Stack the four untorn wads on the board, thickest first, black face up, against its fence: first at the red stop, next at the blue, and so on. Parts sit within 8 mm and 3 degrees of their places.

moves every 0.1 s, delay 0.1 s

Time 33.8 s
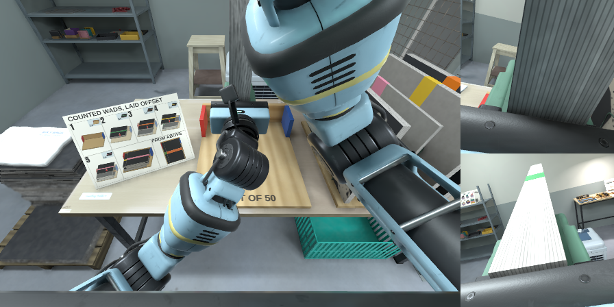C545 R505480349500486599600499500040e548550307 L505551359499486599600500501040e456610273 E500545

B498517500
B499515500
B499513500
B499510500
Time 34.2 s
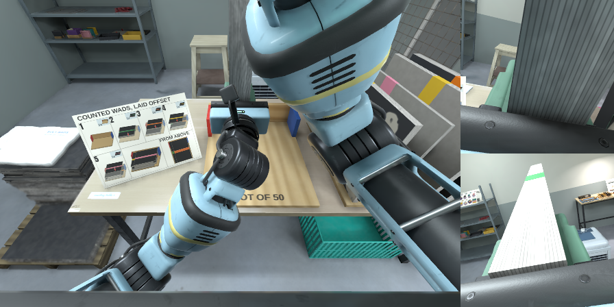C545 R505480348500486599600499500040e547550307 L505550359499486599600500501040e456610273 E500545

B499508500
B500506500
B500504500
hold
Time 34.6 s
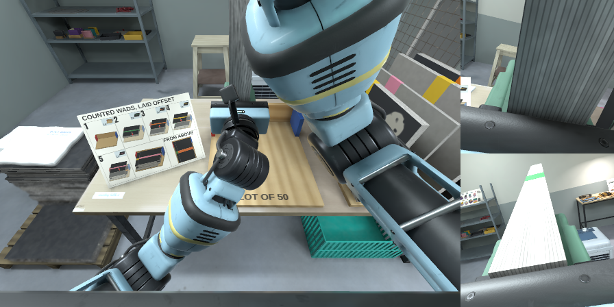C545 R505480348500486599600499500040e548550307 L505550359499486599600500501040e456610274 E500545

hold
hold
hold
hold
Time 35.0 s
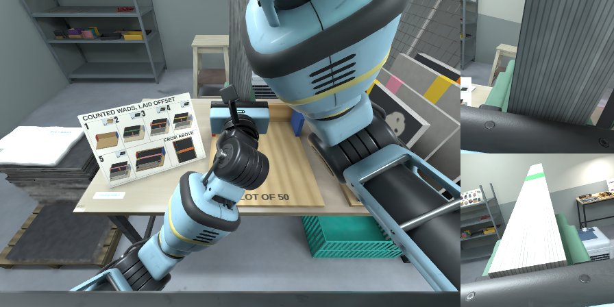C545 R505480349500486599600499500040e547550307 L505551359499486599600500501040e456610273 E500545

hold
R498503486501499500500 L498494498
R497509477502499501500 L497493499
R495517475 L496499500
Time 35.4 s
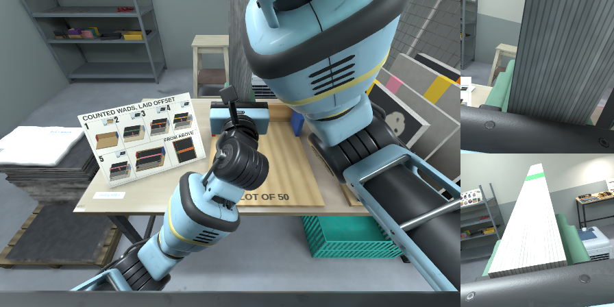C545 R505483349500488599600499500040e548553307 L505554358499488599600500501040e455612271 E500545

R500497496500500500500 L500498496500500500500
R501491501 L501494496
hold
hold
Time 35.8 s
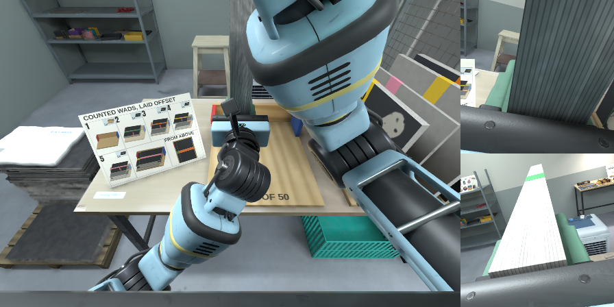C545 R505488353500496600600499500040e549553307 L506559355499497600600500501040e457613269 E500545

hold
R496489479 L495490502
R497497482 L496498502
R497504484 L496505502
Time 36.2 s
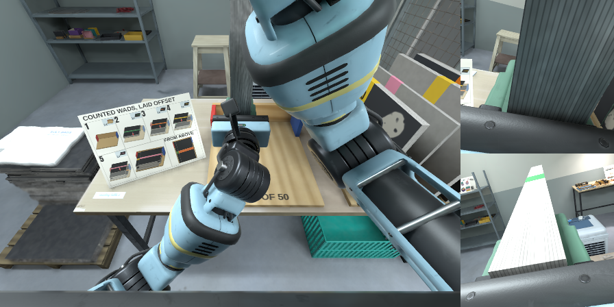C545 R505488352501494600600499499040e549554307 L505559356500494600600499500040e456613269 E500545

R496508482 L494509501
R492515477 L490514497
R487519473506499501500e497523495 L486517494
R483524471504498501500e494524493 L482521491506499501500
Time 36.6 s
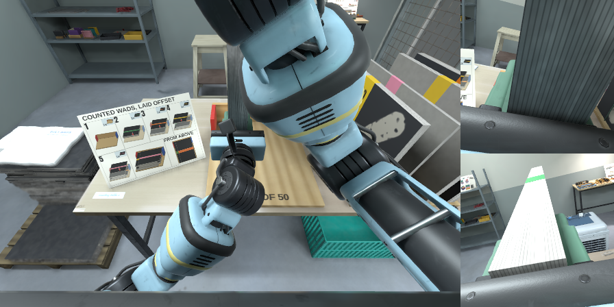C545 R503498350501493600600499499040e550562306 L504569354500495600600499500040e451617263 E500545

R481526470e493523492 L479522489
R480527469503498501500 L478521489505498501500
R479527468502498501500 L478519489505499500500
R478527467502498501500 L478518489504499500500
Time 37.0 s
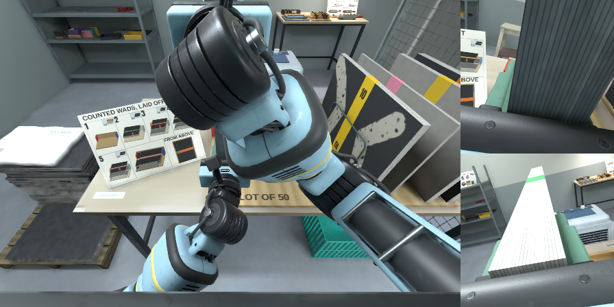C545 R497514344501494600600499499040e548573302 L497585347500495600600500500040e441623252 E500545

R478528467501498501500 L478518490504499500500
R479530468 L478518491503499501500
R480532469500498501500 L479519493503499501500
R481534470500498501500 L481520495
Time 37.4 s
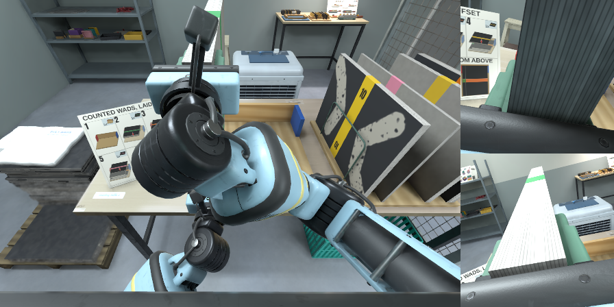C545 R488530337500494600600499500040e546582298 L488601340499496600600500501040e430626240 E500545

R483535472499498501500 L483520497502499500500
R487535476e495530478 L487519501
R492533479e497532475 L492517505
R496527482 L496511509
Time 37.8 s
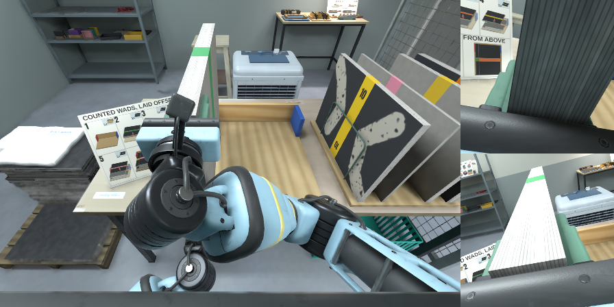C545 R482549332499495600600499501040e546596289 L482621334498497600600500502040e422626230 E500545

R498521484500499501500 L498505511
R498514484 L498498513
R497508483 L498492513
R497500483
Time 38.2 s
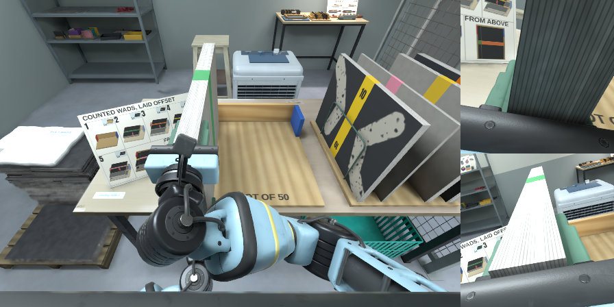C545 R482560332500496600600499500040e549600286 L481632333499498600600500501040e422626229 E500545

L498479514
hold
L498478514
R497496483 L498479513
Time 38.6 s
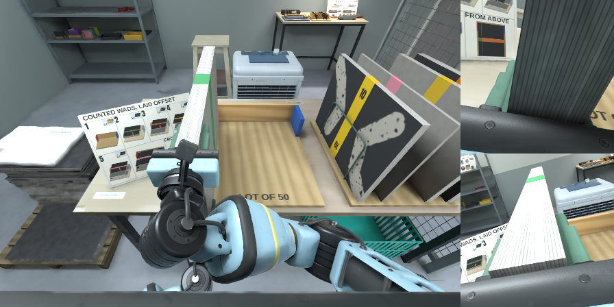C545 R482561332500496600600499500040e549600286 L481632333499498600600500501040e422626229 E500545

R497501483 L498485514
R497508484 L498492514
R498517485 L499499514
R498522486500498501500 L500503515
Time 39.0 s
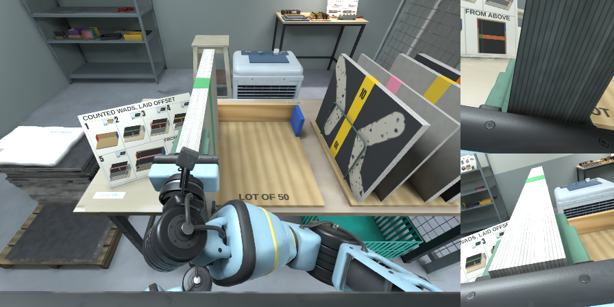C545 R481565332500495600600499500040e550601285 L481637333498498600600500502040e422626230 E500545

R498521486 L500502515503500500500
R498516486 L500498514
R499511487500498501500 L500493513
R500508490500498502500 L500492511503499501500
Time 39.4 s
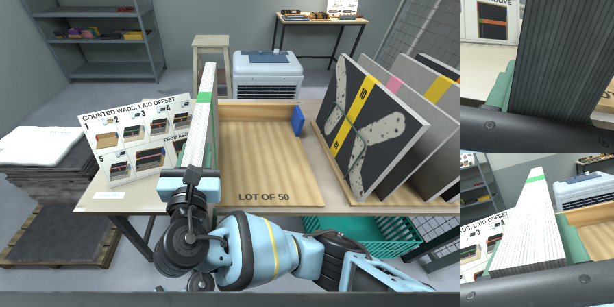C545 R482576333500497600600500500040e554606281 L481648333499499600600501501040e424626231 E500545

R502504493500498502500 L500491509503500502500
R504503496500498503500 L501492507503500502500
R508504500499498504500 L502494504502500503500
R513504504498498506500 L503495503501500505500
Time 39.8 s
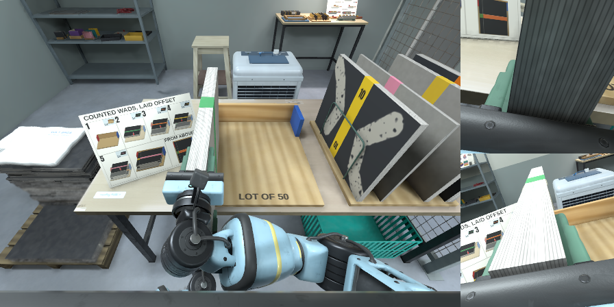C545 R484578334500497600600502500040e556607282 L481650334498499600600503502040e425627233 E500545

R520504505498498508500 L503495502501500507500
R526505505498498510500 L504495502501500509500
R533507505498498513500 L506495502501500512500
R540509505498498515500e543507490 L507495502501500514500
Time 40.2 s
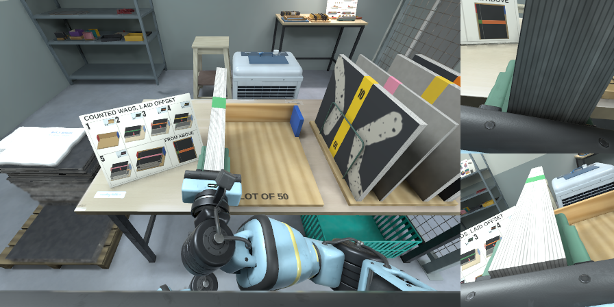C545 R493579334500497600599514500040e563609280 L483649335498499600599515502040e426627233 E500545

R545513505498498517500 L508495502501500516500
R546516505498497518500 L509496502502500517500
R546520505498497518500 L509496502502499517500e506500506
R544522505499497518500 L509497502502499517500
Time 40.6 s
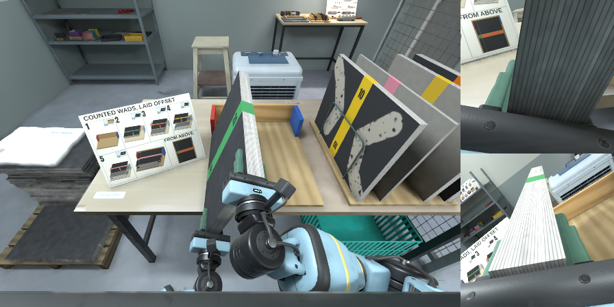C545 R514583335501498600592539500039e583612273 L486649335499500600592540502040e428627234 E500545

R542525505499497518500 L509497503502500517500
R539527506499497517500 L508498503502500517500
R536529506499497517500e542486473 L508498503502500516500
R534531506499497517500e539484474 L508499503502500516500
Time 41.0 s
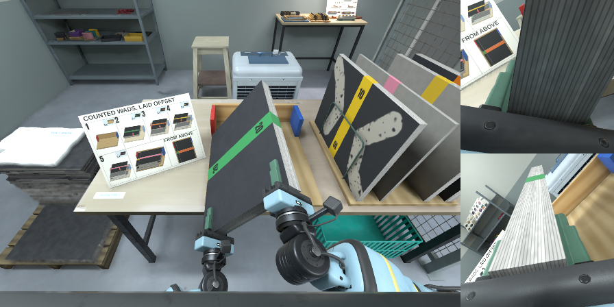C545 R537596335501499600576565500040e609609256 L489650335499500600575566501040e431627235 E500545

R532534506500497517500e532485475 L508500502502499516500
R529535506500497517500 L508500502502499516500
R527537506500497516500 L508500502501499516500
R524537506500497516500 L508501502501499515500
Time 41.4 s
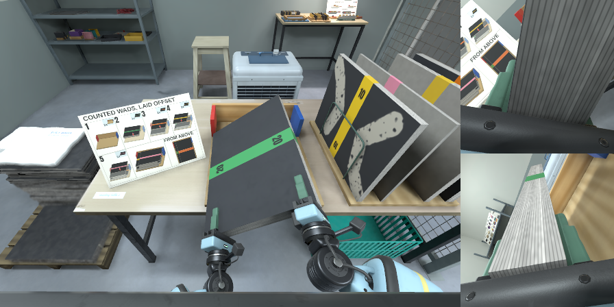C545 R552611335500499600557582500039e619604246 L492651334499500600557582501040e433627235 E500545

R521539506500498516500 L507501501502500515500
R518539505501498516500e501500492 L507502501502500514500
R516540504501498515500e498503496 L507502500502500514500
R514540504501499515500e493507498 L507502500502500514500
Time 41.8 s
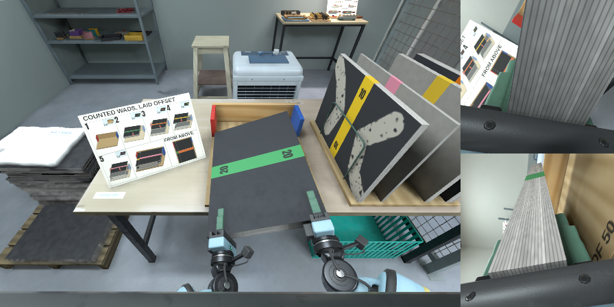C545 R564631335499500600533594500040e623603238 L495653334498500600532595501040e437627236 E500545

R510539504501499515500e489510500 L506502500502500513500
R508535504501500513500 L505502500502500512500
R504529504501500511500 L504501500502500509500
R502522504501500508500 L503500500502500507500
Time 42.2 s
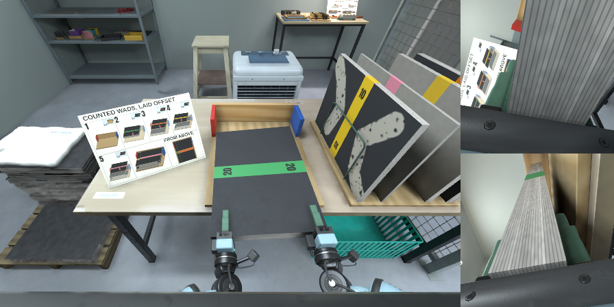C545 R569653335498500600506600500040e617609237 L497656334498500600505600500040e440627237 E500545

R501511504501500505500 L502499500502501504500
R500507504501500503520 L502498500502501502520
R500503504
L500501500501500500500
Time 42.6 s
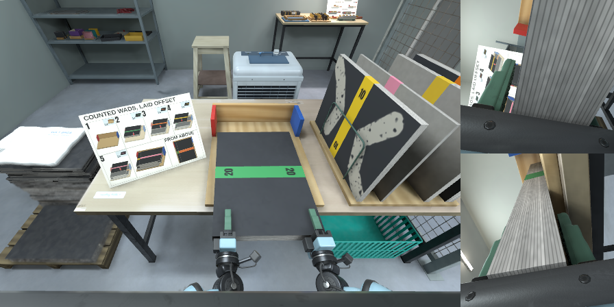C545 R570658337498500600500600500052e615611239 L499656335498499600499600501056e442627239 E500545

hold
R500500501 L500500498
R498499492 L500499489
R495499480 L500500477
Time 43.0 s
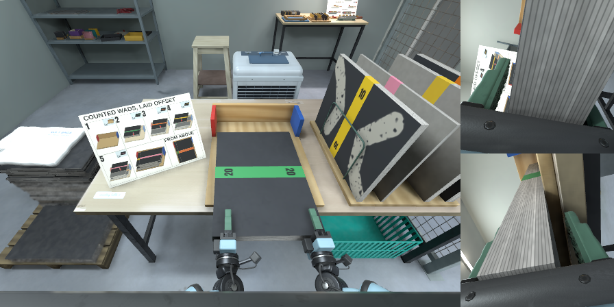C545 R570659336498500600500600500060e614611238 L499657334498498600499600502060e442627238 E500545

R493499467 L500500465
R491499460 L500500458
R491499460 L500499458
R491497465e504497485 L500498463
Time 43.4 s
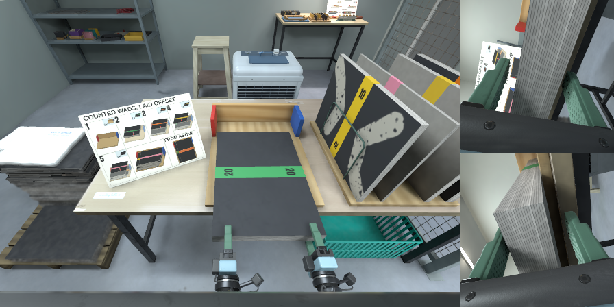C545 R566659321498500600500600500060e616611232 L499657318498499600499600501060e439628229 E500545

R494491475 L500492473
R497485485 L500485483
R499482491 L500481491
R500481495 L500480496
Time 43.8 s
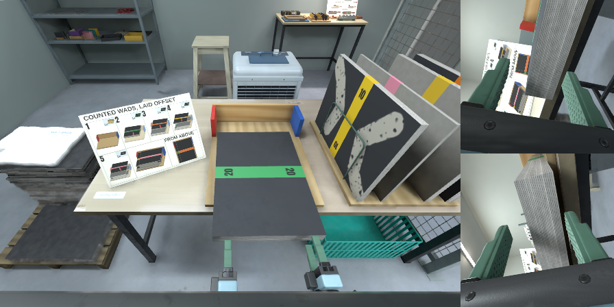C545 R564655311498499600500600501060e618608226 L499653308498499600499600501060e436628220 E500545

R500487498 L500487498
R500495500 L500495500
hold
hold
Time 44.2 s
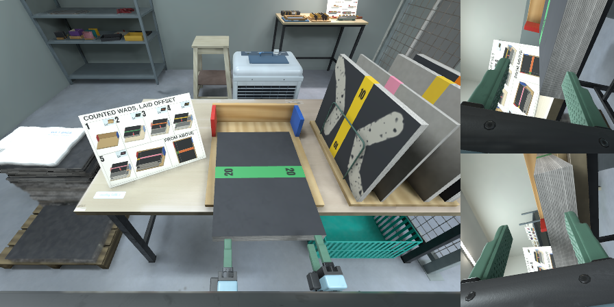C545 R564651310498499600500600501060e621606225 L499649307498499600499600501060e434627217 E500545

R500499501
hold
R500499501
hold
hold
R500499500
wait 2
R500498506500501500500 L500501509499501499500
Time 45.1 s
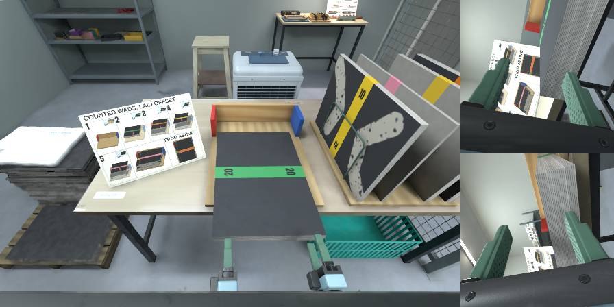C545 R564650311498499600500600501060e621606225 L499648307498498600499600502060e434628217 E500545

R500496512 L500502519
R500496517499501501500 L500501524
R499498520 L500501525499500500500
R497499525 L498501525
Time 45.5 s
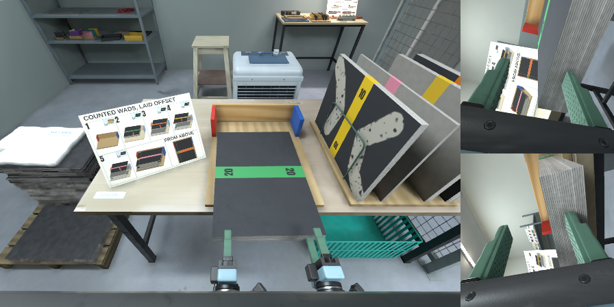C545 R564649317499501600499600499060e620607228 L499649315499500600500600500059e436628223 E500545

R495499535 L495500532
R492499543501500500500 L493500539e498500525
R491498546 L490501542e498499528
R490498545 L490501542
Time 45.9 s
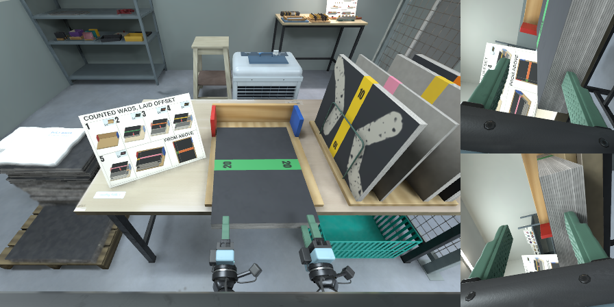C545 R562649330500501600500600499060e616610234 L496649329499500600500600500060e436628231 E500545

R490498543 L490501541
R493498541 L493501540
R496498539e487504525 L495501538
R498498534e490501523 L497501532
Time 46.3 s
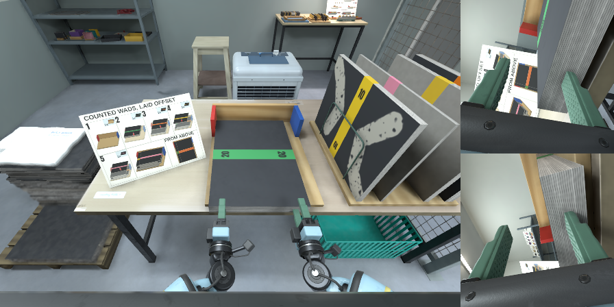C545 R559649344500501600500600499060e610613243 L494649344499500600500600500059e437627242 E500545

R499498528 L498501525
R499498523 L499500519
R499498519 L499501516
R499498515
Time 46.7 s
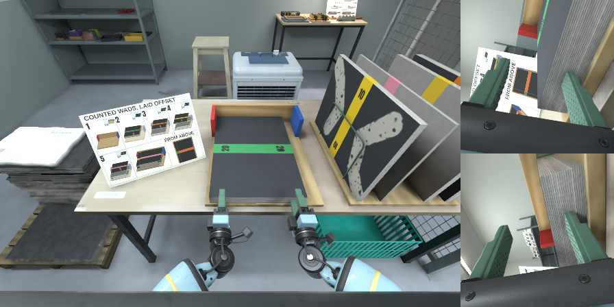C545 R559649351500502600500600498060e608613248 L493649350499500600500600500059e439626247 E500545

L498500511
hold
hold
R499497504503499500500 L499500501501500499500
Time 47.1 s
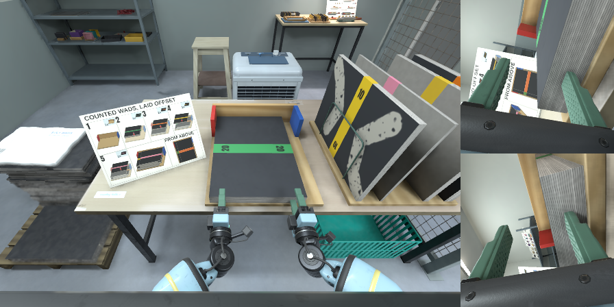C545 R559649351500502600500600498060e608613248 L493649351499501600500600499060e439626247 E500545

R497493494503499498500 L499501491501500498500
R494484481503500493500 L500501478501500493500
R492476469502500488500 L501500468501500488500
R489468468501500484500 L502499469501500484500
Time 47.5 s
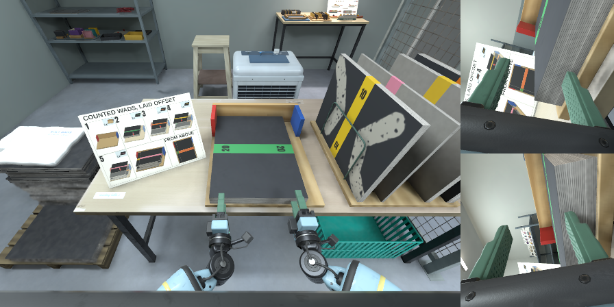C545 R557645344500500600507600500060e610613243 L493649343499501600508600499060e438626241 E500545

R486464474500500482500 L504500475501500482500
R485464481500500482500e509494497 L504500481500500482500
R484464485501500481500 L503500484500500482500
R482464488501500481500 L503500488500500481500
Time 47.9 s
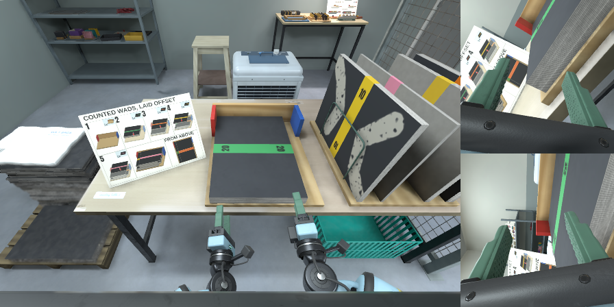C545 R551630334500500600533594500060e615610239 L495649333499500600534594500060e436627234 E500545

R481465490500500481500 L504500491500500481500
R480466494500499482500 L505500494500500482500
R480467496501499482500 L505500496500500482500
R479467498501500481500 L505500498500500481500
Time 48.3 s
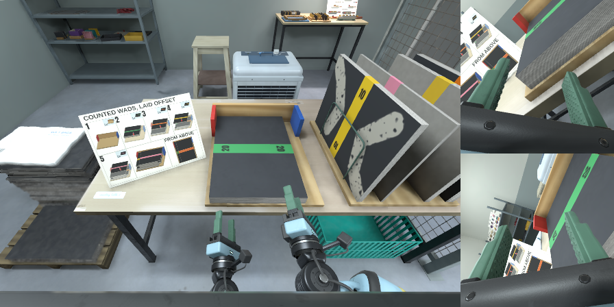C545 R543615330499501600558582500060e614610241 L497649329499500600559581500060e436628232 E500545

R477469499500500481500e484506520 L505500499500500481500
R476469500500500481500e481505523 L505500500500500482500
R476471501501500481500e479505523 L505500500500500482500
R475472500501500481500 L506500500500500481500
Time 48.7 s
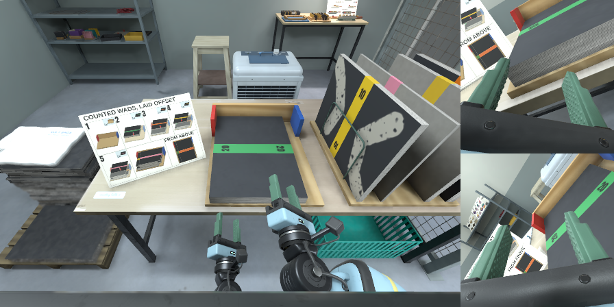C545 R532600330499500600581559500060e605613252 L499649329499500600581559501060e438628232 E500545

R474474500500500481500 L506501500500500481500
R474475500500500482500 L506499500500500482500
R474477500500500482500 L506500500500500482500
R473478500500500481500 L506501500500500482500
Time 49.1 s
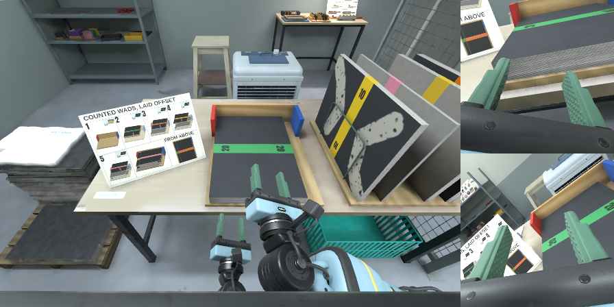C545 R520589329500500600594535500060e592615262 L502650329499500600594534501060e441628233 E500545

R473480501500500481500 L506500500499500482500
R473482501501500482500 L505500500499500482500
R476484500501500484500 L505500500500500483500
R481488500500500487500 L504500500500500488500e501500506
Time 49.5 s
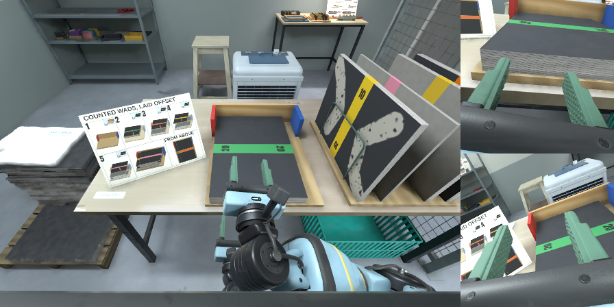C545 R509581329500500600600509500060e579614271 L504650329499500600600507501060e443628234 E500545

R487492500500500491500 L503500500500500492500e499500508
R493497500 L502500501500500496500
R498499500500499499500
R500500500
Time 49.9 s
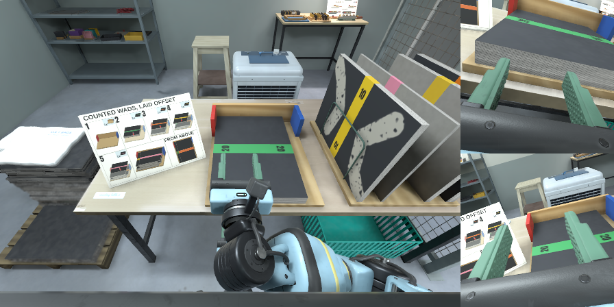C545 R505579329499500600600500501060e575613273 L505650329499500600600500501060e442627235 E500545

L500500499500500500500
hold
hold
hold
R500501499
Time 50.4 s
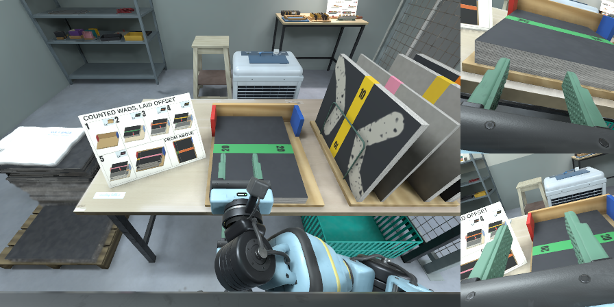C545 R505579329499500600600500501060e575613273 L505650329499500600600500501060e442627235 E500545

hold
hold
hold
Le498499504
Le495498510
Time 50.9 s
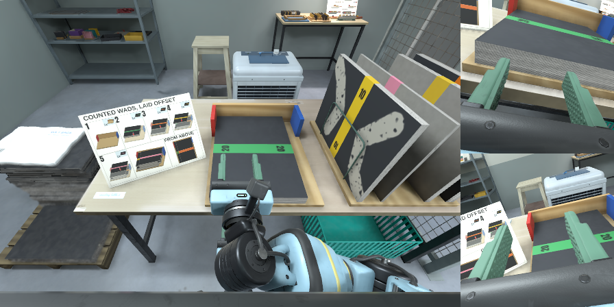C545 R505579329499500600600500501060e576613273 L505650329499500600600500501060e442627236 E500545

Le493498515
hold
hold
hold
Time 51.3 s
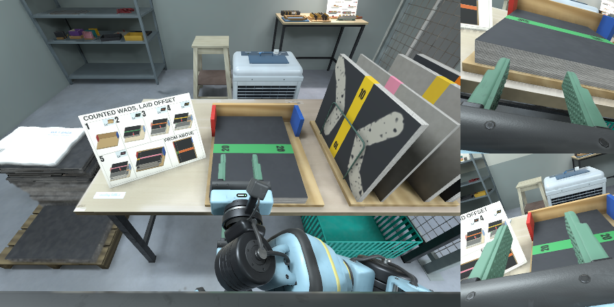C545 R505579329499500600600500501060e576613273 L505650329499500600600500501060e440627240 E500545

hold
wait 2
B500498500
B500496500
B500495500
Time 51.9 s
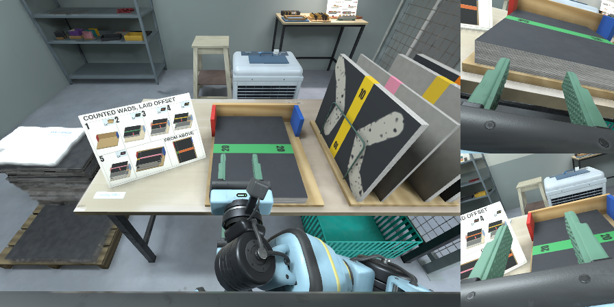C545 R505579329499500600600500501060e576613273 L505650329499500600600500501060e440627240 E500545

B501493500
B501491500
B501489500
B501487500
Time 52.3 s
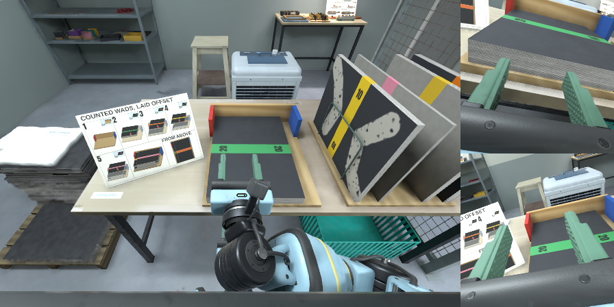C545 R505579329499500600600500501060e576613273 L505650329499500600600500501060e441627240 E500545

L500500500 B501486500
B501484500
B501483500
B501481500
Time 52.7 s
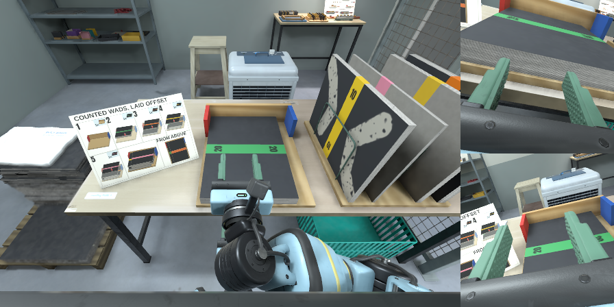C545 R505579329499500600600500501060e577613273 L505650329499500600600500501060e441627240 E500545

B501479500
B501478500
B502476500
B502475500
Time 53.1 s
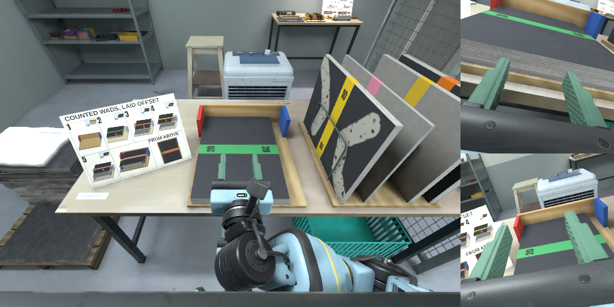C545 R505579329499500600600500501060e576613273 L505650329499500600600500501060e440627240 E500545

B502473501
B502472501
B502471500
B502470500
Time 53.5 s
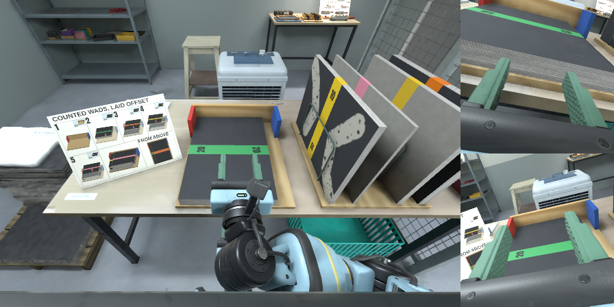C545 R505579329499500600600500501060e577613273 L505650329499500600600500501060e442627240 E500545

B502469500
B502467500
B502466500
B502465500
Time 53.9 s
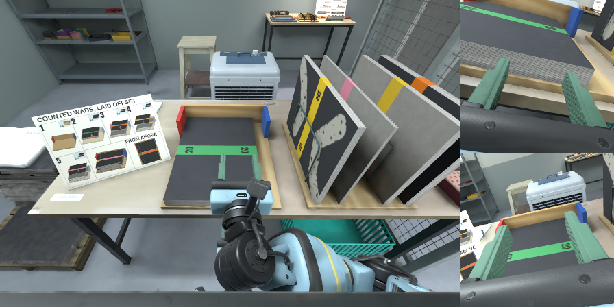C545 R505579329499500600600500501060e576613273 L505650329499500600600500501060e440627240 E500545

B503464500
B503464500
B503463500
B502462500
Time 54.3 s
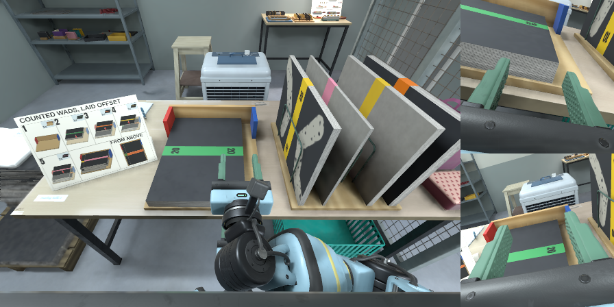C545 R505579329499500600600500501060e577613273 L505650329499500600600500501060e442627240 E500545

B502461500
B503461500
B503460501
B503460501
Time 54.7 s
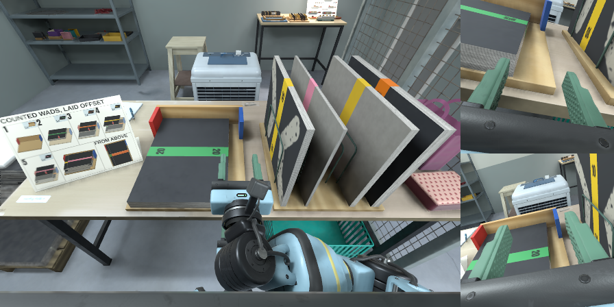C545 R505579329499500600600500501060e578613273 L505650329499500600600500501060e442627240 E500545

B503459500
B503459500
B502459500
B502459500
